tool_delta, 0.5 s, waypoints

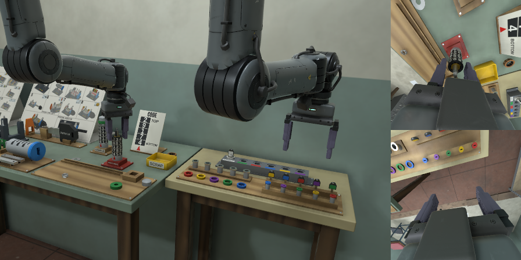R 300 251 754, 0 100 0, 90 0 -43, 94. L -258 333 1047, 0 100 0, 84 0 54, 44. Base. Camera 1244, 1 27 96, 100 -5 0

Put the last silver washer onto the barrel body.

R500500500 L507499474500500499500 B500500500
